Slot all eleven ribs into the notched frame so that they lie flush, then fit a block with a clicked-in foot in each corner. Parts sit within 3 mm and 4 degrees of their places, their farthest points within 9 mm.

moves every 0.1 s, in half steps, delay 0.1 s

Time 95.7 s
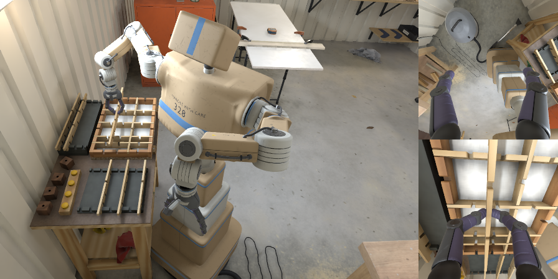C544 R396755555504600497600496508002t500491644i500510645e427654586 L496700368500600500418500558126t500575646i500426647e548623372

R606504510e568484519
R602504509e551462511
R590506508e532454504
R572508505e518466500
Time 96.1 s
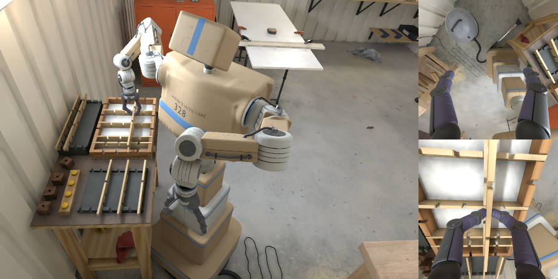C544 R417756557504600497600496508002t500491644i500510645e439648589 L496700368500600500418500558126t500575646i500426647e548623372

R546512504e504486499
R524512503e492496497
R510506503
hold
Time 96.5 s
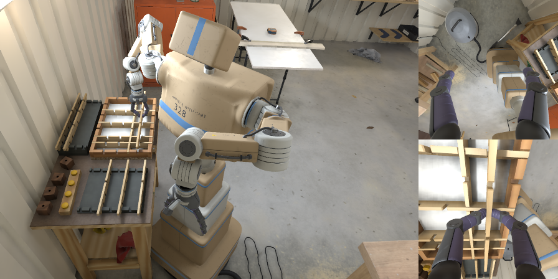C544 R423759557505600497600496508002t500491644i500510645e439646589 L496700368500600500418500558126t500575646i500426647e548623372

hold
hold
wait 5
R502498502498500498500
R500498502496500498500e484492496
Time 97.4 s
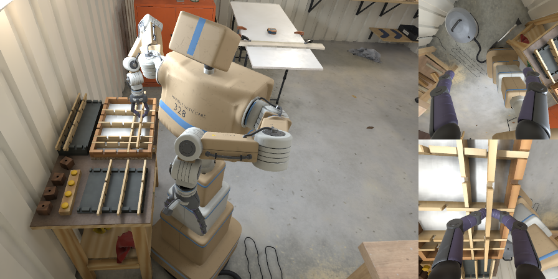C544 R423759558505600497600496508002t500491644i500510645e439646589 L496700368500600500418500558126t500575646i500426647e548623372

Re482486496
R502500500
R502518500
R502536500
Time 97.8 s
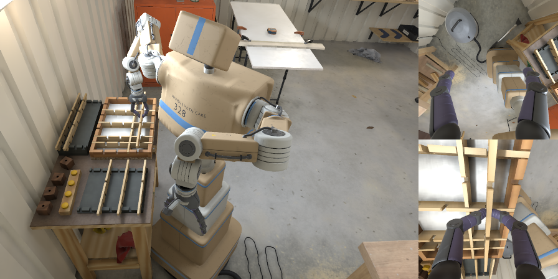C544 R423759558506600495599494508002t500491644i500510645e437644588 L496700368500600500418500558126t500575646i500426647e548623372

R504536501
R502530498
R502516498
R502506498
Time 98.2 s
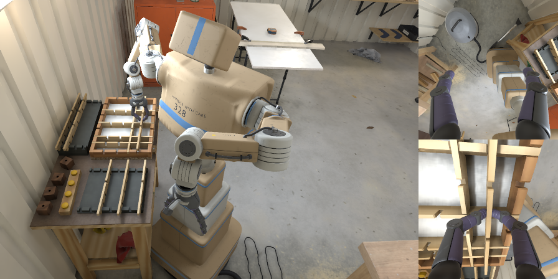C544 R423767558506600495600494508002t500492644i500510645e435650588 L496700368500600500418500558126t500575646i500426647e548623372

hold
hold
R502508498t500528482i500456465
R502518498t500530480i500455463
R502524498t500531479i500455464e510532503
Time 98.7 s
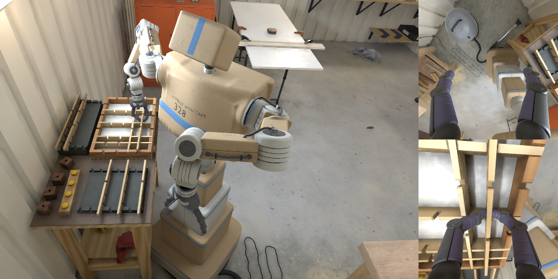C544 R423768558506600495600494508001t500492644i500510645e435651588 L496700368500600500418500558126t500575646i500426647e548623372

R502526498i500455465e524542505
R504528499t500530480e522546501
R504524499e512532502
Re504524499
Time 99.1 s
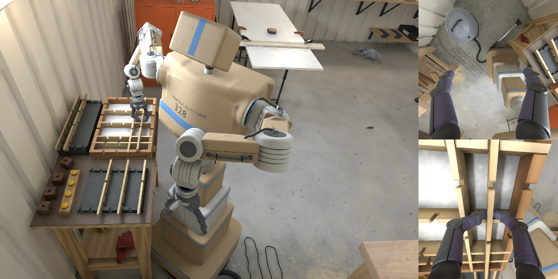C544 R423770558506600495600495508001t500493643i500511645e438656589 L496701368500600500418500558126t500575646i500426647e548623372

R504518501
hold
hold
R504508501t500523486i500463476
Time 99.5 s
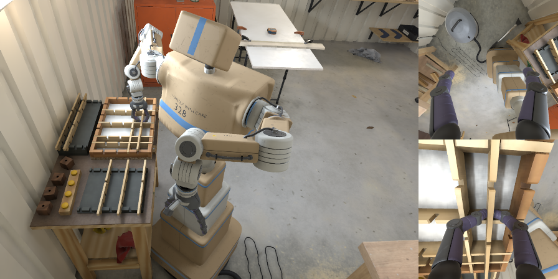C544 R422770557506600495599495508001t500493643i500511645e439657589 L496701368500600500418500558126t500575646i500426647e548623372

R504500501t500508496i500485494
R502500500t500499500i500501500
R502498500t500498500i500503500
R502488500502500502500t500496500i500504500
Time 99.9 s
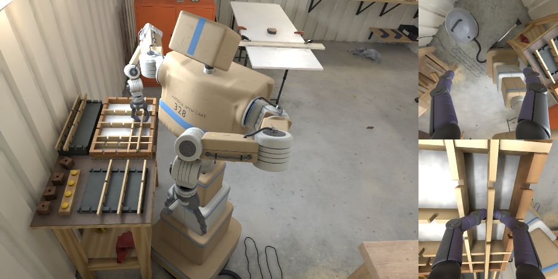C544 R423770558506600495600494508005t500491643i500513645e439656589 L496700368500600500418500558126t500575646i500426647e548623372

R504474499503498504500t500480502i500517501e494474499
R504452499507494509500t500467502i500531500e484444496
R505438493507486511500t500461502i500537501e479430491
R507456481503460506500t500471501i500529500
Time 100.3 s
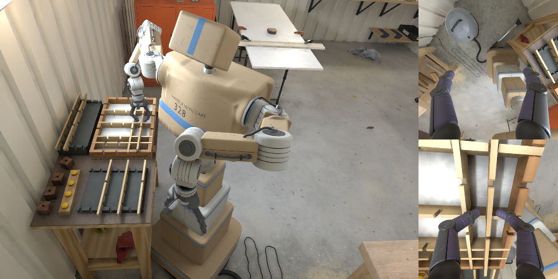C544 R423765557503600498599497510038t500472645i500527646e437650589 L496700368500600500418500558126t500575646i500426647e548623372

R506484467502432502500t500484500
R505498462500416502500
R505500460500412500500
R507500463500414500500e467522492
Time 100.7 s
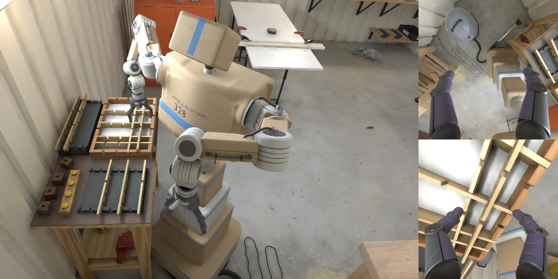C544 R423760550500600500582500558095t500444646i500556647e429647586 L496700368500600500418500558126t500575646i500426647e548623372

R507498461500412500500e465526489
R509498461500414500500
R507500465500420500500
R506500469500430500500
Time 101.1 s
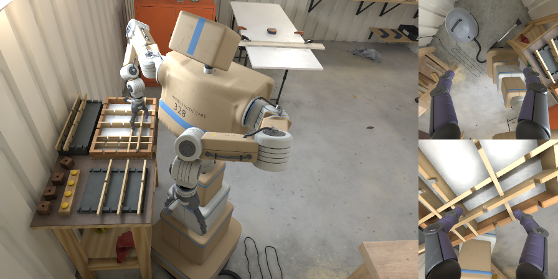C544 R424760543500600500538500592096t500443646i500556646e423651584 L496701368500600500418500558126t500575646i500426647e548623372

R505500476500444500500
R506498485500462500500
R503498490500476500500
hold
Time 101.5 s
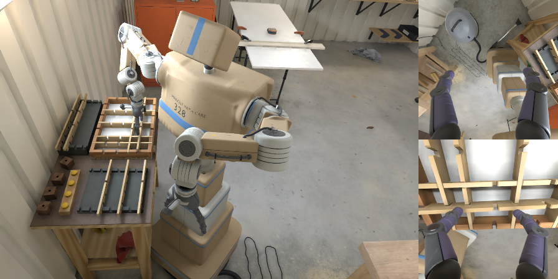C544 R425760537500600500495500600096t500443646i500556646e414654580 L496700368500600500418500558126t500575646i500426647e548623372

hold
R504498501
hold
hold
hold
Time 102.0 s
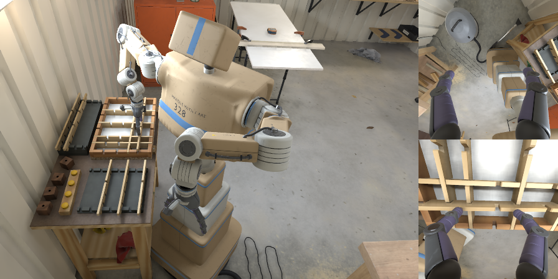C544 R425761537500600500492500600096t500443646i500556646e414654580 L496700368500600500418500558126t500575646i500426647e548623372

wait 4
R502504500e491498495
R502512502e470496482
R498514504e443486460
R502516502e430490447
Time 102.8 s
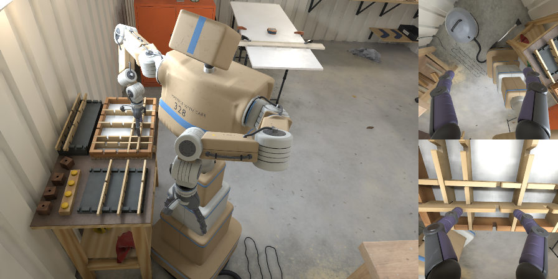C544 R424762537500600500492500600097t500442646i500556646e408653577 L496701368500600500418500558126t500575646i500426647e548623372

R504520501e440504450
R506520501e457516462
R504518502e471518472
hold
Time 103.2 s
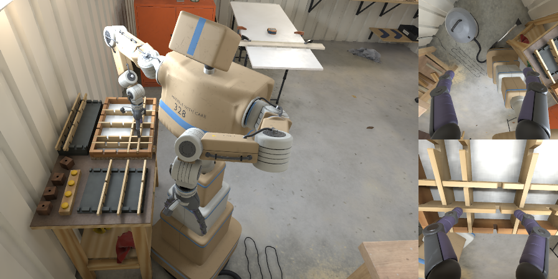C544 R425764536500600500492500600097t500443646i500557645e402652571 L496701367500600500418500558126t500575646i500426647e548623372

Ri500499502
hold
R504512502
R504516502i500499502
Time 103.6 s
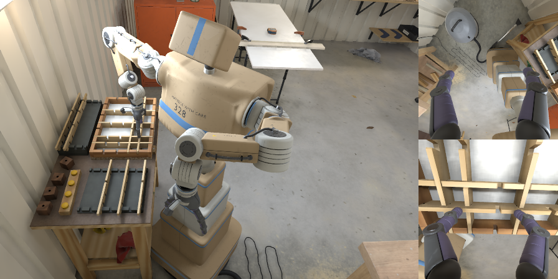C544 R425765537499600501492499600098t500443646i500557646e400653570 L496700368500600500418500558126t500575646i500426647e548623372

R501520504t500500501
R501520504e479514479
R501522504i500499503e479514477
R501524504496500498500t500501501e480514479
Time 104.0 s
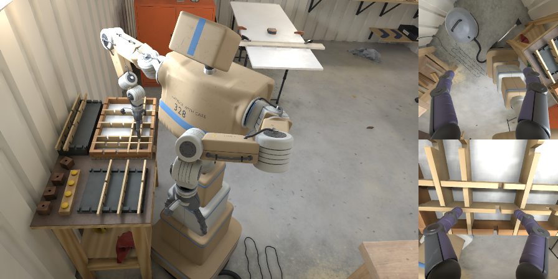C544 R425765536499600501492499600098t500443646i500557646e398654568 L496701367500600500418500558126t500575646i500426647e548623372

Ri500498503e482516482
hold
hold
R501508506t500500501
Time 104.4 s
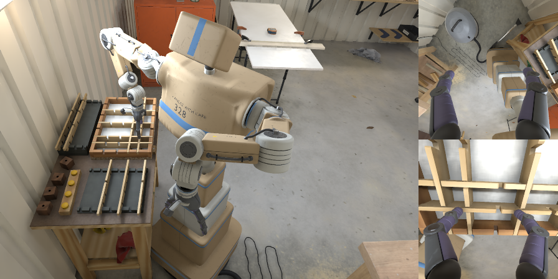C544 R425765536499600501492499600098t500443646i500558646e398654568 L496701367500600500418500558126t500575646i500426647e548623372

R501494506i500497503e502488502 Le496502499
R501492504e504490502
R502494500496500499500t500504500i500495500e502494500
R502496498t500513500i500481499
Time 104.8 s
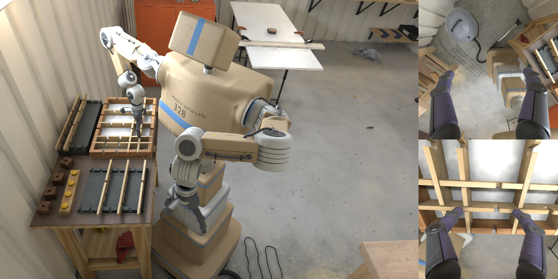C544 R425765537500600501492499600095t500443647i500555649e399652568 L496700368500600500418500558126t500575646i500426647e548623372

Rt500526498i500462494
Rt500495499i500508498
hold
Ri500525500
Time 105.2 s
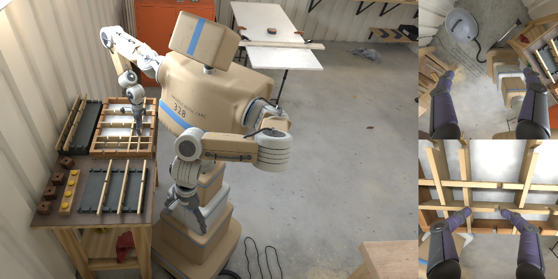C544 R425764537500600500492500600068t500454647i500539648e399652568 L496700368500600500418500558126t500575646i500426647e548623372

hold
hold
hold
R503494510
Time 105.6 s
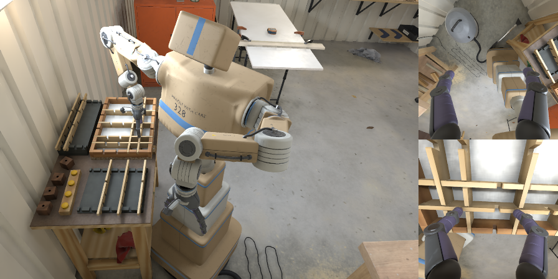C544 R425764537500600500492500600096t500443646i500556647e399652569 L496700368500600500418500558126t500575646i500426647e548623372

R501492522
R500494546e513470510
R499496566e511464506
R496498580e508462503
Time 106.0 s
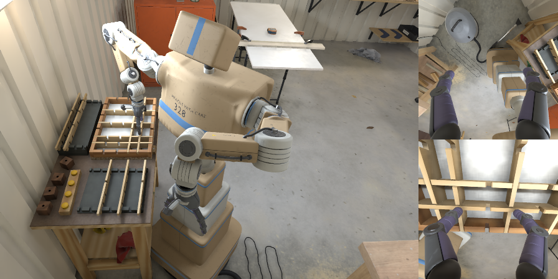C544 R424764546500600500492500600096t500443646i500556647e402646571 L496700368500600500418500558126t500575646i500426647e548623372

R493498582e502474496
R494496576e493484489
R497496566e488492486
R498498544e487500488
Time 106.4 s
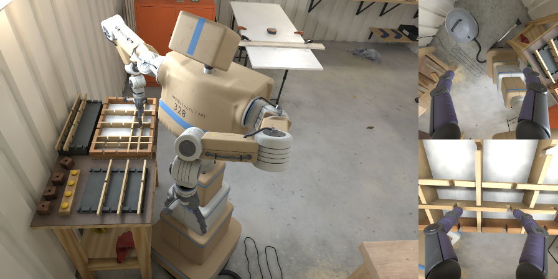C544 R423763560500600500492500600096t500443646i500556647e402642570 L496700368500600500418500558126t500575646i500426647e548623372

R500500528e489506491
R502504512e491512493
R503510504e487520490
R502512500e487522490
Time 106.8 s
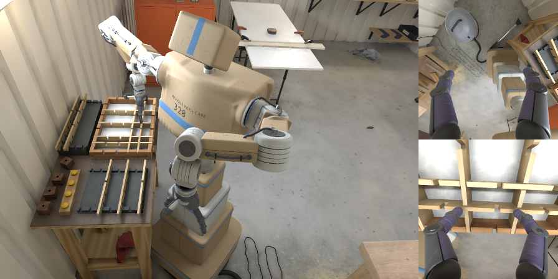C544 R422765565500600500492500600096t500443646i500556647e399644567 L496700368500600500418500558126t500575646i500426647e548623372

R502514500e487522490
R502516500e485526488
R502520500e485528488
R502518500e491522493
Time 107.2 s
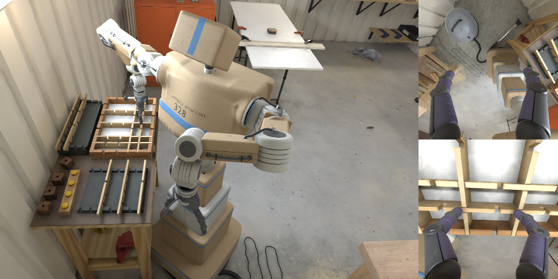C544 R422766566500600500492500600097t500443646i500556646e397646566 L496700367500600500418500558126t500575646i500426647e548623372

hold
Rt500500501i500500502
hold
R502516500t500508501i500491502
R502508500t500513501i500486501
R502496500
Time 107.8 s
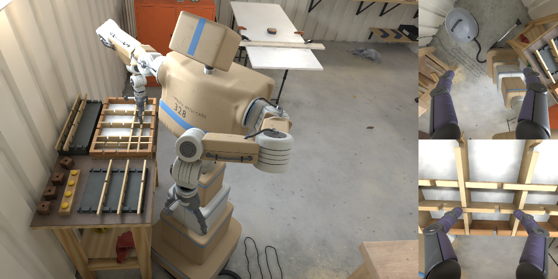C544 R422766565500600500492500600097t500443646i500557646e397646566 L496701367500600500418500558126t500575646i500426647e548623372

R502486500t500512500
R500476500i500488500e501474496
R488456496500508500500t500502500i500488500e503450490
R473444492500518500500t500490500i500488500e510428487
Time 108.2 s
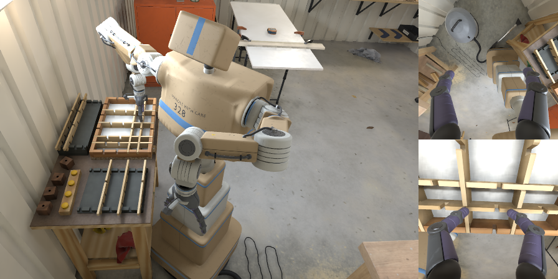C544 R422762566500600500493500600068t500456646i500540647e397640565 L495700368500600500418500558126t500575646i500426647e548623372

R443458489500532500500i500488500
R415478485500544500500i500488500
R403492483500552500500t500504500i500498500
R403498483500552502500t500523498i500480493
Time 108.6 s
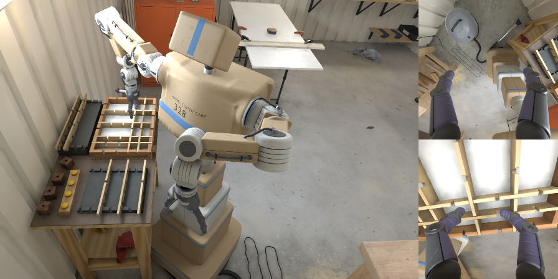C544 R408755563500600500518500598063t500446646i500526647e399629562 L496700368500600500418500558126t500575646i500426647e548623372

R399498483500554502500t500508500i500495500
R402498481500554500500t500512500i500497501
R404498481500552500500t500512501
R404498481500552502500t500512500
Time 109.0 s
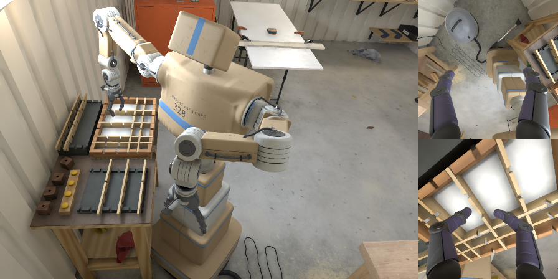C544 R386756559501600500555500584041t500463646i500520646e397631561 L496700368500600500418500558126t500575646i500426647e548623372

R404498481500554502500t500512500
R404498481500552500500t500511497i500482494
R402498481502552500500t500524490i500464481
R402498481502552502500t500505499i500495499
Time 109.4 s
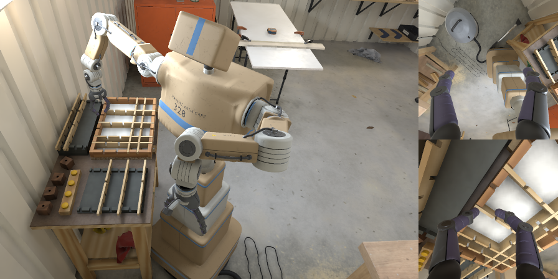C544 R367756556500600499580500560024t500477646i500517646e395636561 L496700368500600500418500558126t500575646i500426647e548623372

R406498482502550502500t500495503i500516505
R405498484500550502500
R421500490500544502500i500513504
R440502492502534502500e476600451
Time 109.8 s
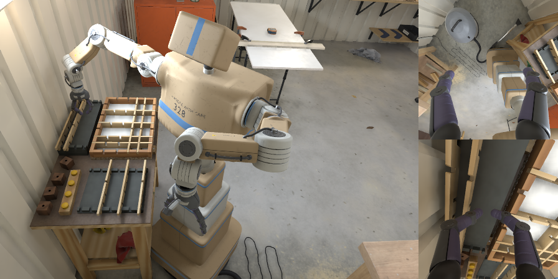C544 R343756552500600499597500523021t500480646i500518646e388656555 L496700368500600500418500558126t500575646i500426647e548623372

R468504496502522500500e477570445
R487504494502512500500e482544451
R496500498502504500500e490522466
hold
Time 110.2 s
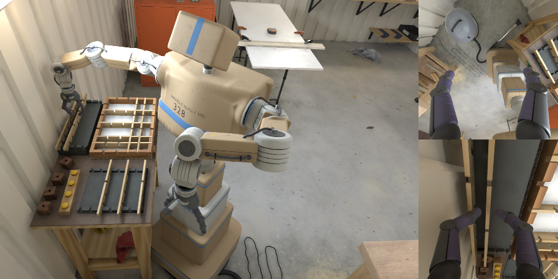C544 R335758550500600499600500508025t500479646i500520647e385667546 L496700368500600500418500558126t500575646i500426647e548623372

hold
hold
hold
hold
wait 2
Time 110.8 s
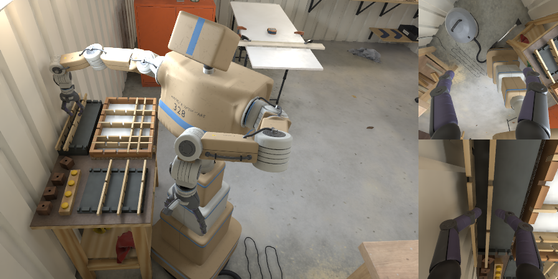C544 R335758550500600500600500508025t500479646i500520647e385667546 L496700368500600500418500558126t500575646i500426647e548623372

R508496501
hold
R508496501
hold
hold
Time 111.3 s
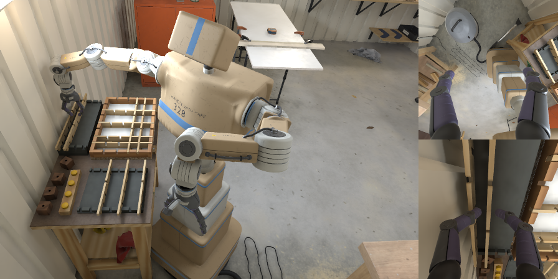C544 R335758550500600500600500508025t500479646i500520647e385666546 L496700368500600500418500558126t500575646i500426647e548623372

R508510501t500505500i500495500
R508524503
R508526503t500505500i500495500
R506520499t500505500i500495500
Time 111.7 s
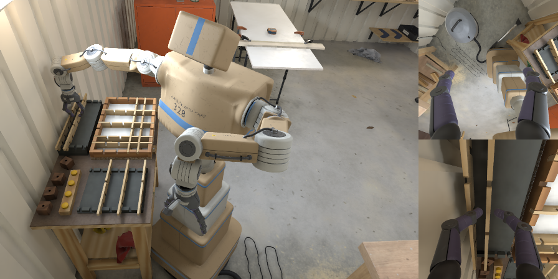C544 R336760551500600500600500508018t500483646i500517647e385668545 L496700368500600500418500558126t500575646i500426647e548623372

R506508501t500505500i500495500
Rt500505500i500495500
Rt500505500i500495500
Rt500501500i500499500
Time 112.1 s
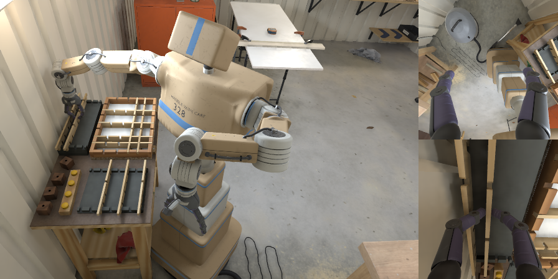C544 R336764551500600500600500508007t500488646i500512647e384671543 L496700368500600500418500558126t500575646i500426647e548623372

Rt500512494i500482491
R506494499t500523486i500466478
R506484499t500531479i500456466
R508470501498500500500t500529481i500457468
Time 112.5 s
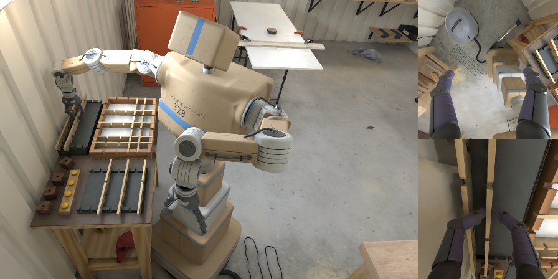C544 R336763551500600500600500508003t500491645i500510646e384670543 L496700368500600500418500558126t500575646i500426647e548623372

R516450504494502499500i500457468
R524436505
R543450508496500498500
R568478505499498496500
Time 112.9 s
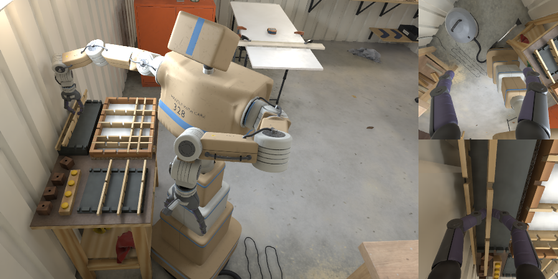C544 R337755551500600498600500508002t500492645i500510646e387661552 L495700368500600500418500558126t500575646i500426647e548623372

R586494503499498494500
R598502507499500494500
R607508512
R611510512498500498500
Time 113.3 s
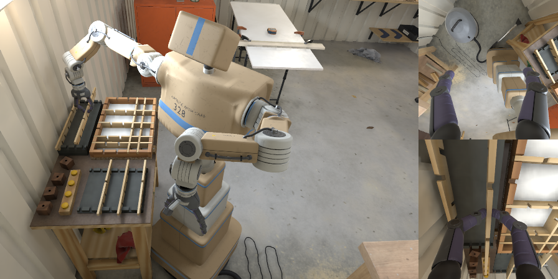C544 R356753553504600498600496508002t500492645i500510646e394640560 L496700368500600500418500558126t500575646i500426647e548623372

R608510510
R592512508
R572512507
R546514504
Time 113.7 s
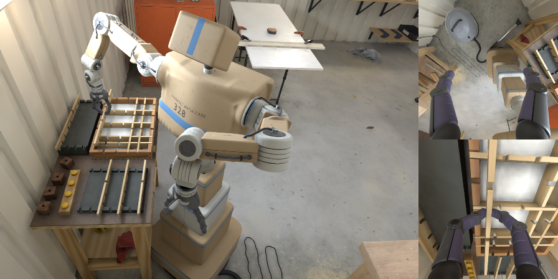C544 R375756554504600497600496508002t500492645i500510646e397635563 L496700368500600500418500558126t500575646i500426647e548623372

R522514501
R508506501
hold
hold
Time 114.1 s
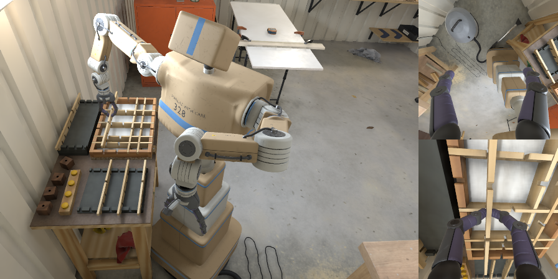C544 R381759554505600497600495508002t500492645i500510646e397636563 L496700368500600500418500558126t500575646i500426647e548623372

hold
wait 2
R500498500
hold
hold
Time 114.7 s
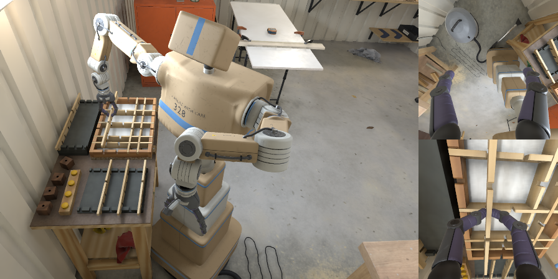C544 R381759555505600497600495508002t500492645i500510646e397636563 L496700368500600500418500558126t500575646i500426647e548623372

hold
hold
R502496502
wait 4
R502502500502500498500
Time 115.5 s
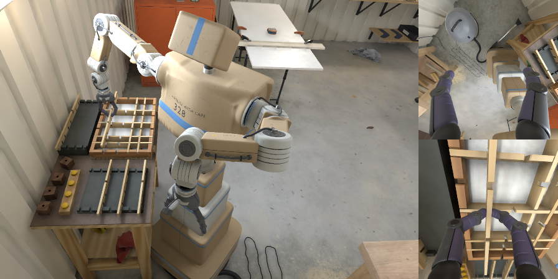C544 R381759555505600497600495508002t500492645i500510646e397636563 L496700368500600500418500558126t500575646i500426647e548623372

R502520500
R502536500
R502536500
R502530500
